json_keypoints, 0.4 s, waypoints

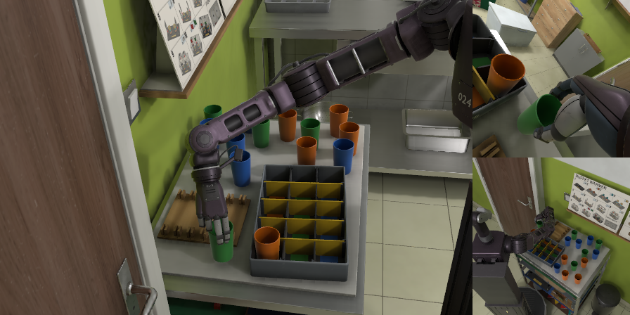R 568 -220 114, 0 -1 -100, 25 97 -1, 47, tips 13 7 104, 20 67 105, 5 67 105, -8 33 52, -17 33 47. Base. Camera 853 617 934, -30 -76 -58, -91 42 -7
{"arm": {"points": [567.1, -219.0, 234.0, 559.2, -252.4, 114.2, 576.1, -187.4, 113.8], "thumb": [12.5, 7.1, 104.5], "index": [20.0, 66.6, 105.4], "middle": [5.3, 67.1, 105.0], "ring": [-8.1, 33.5, 51.8], "little": [-17.3, 33.3, 46.6]}, "base": [0.0, 0.0, 0.000]}

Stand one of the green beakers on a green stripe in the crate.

{"arm": {"points": [532.6, -198.1, 314.6, 525.7, -223.7, 194.6, 539.7, -172.9, 194.5], "thumb": [13.7, 22.6, 102.8], "index": [19.0, 57.9, 104.5], "middle": [5.3, 59.4, 103.4], "ring": [-8.1, 33.4, 49.1], "little": [-17.3, 33.3, 43.9]}, "base": [-0.1, 0.0, 0.000]}
